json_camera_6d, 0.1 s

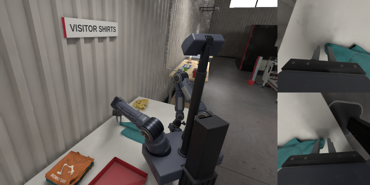R 281 394 1290, -25 92 31, 52 39 -76, 24. L -198 284 1502, 0 92 39, 100 -2 5, 23. Base. Camera 889, 4 -92 -39
{"right": {"position": [0.281, 0.394, 1.290], "rotation": [0.821, 0.030, 0.570, 0.515, 0.392, -0.762], "gripper": 0.024}, "left": {"position": [-0.198, 0.284, 1.502], "rotation": [-0.050, -0.392, 0.919, 0.999, -0.022, 0.045], "gripper": 0.023}, "base": [0.000, 0.000, 0.000]}

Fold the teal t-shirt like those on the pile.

{"right": {"position": [0.293, 0.397, 1.285], "rotation": [0.819, 0.046, 0.572, 0.525, 0.341, -0.780], "gripper": 0.024}, "left": {"position": [-0.213, 0.283, 1.501], "rotation": [-0.050, -0.392, 0.919, 0.998, 0.024, 0.065], "gripper": 0.023}, "base": [0.000, 0.000, 0.000]}
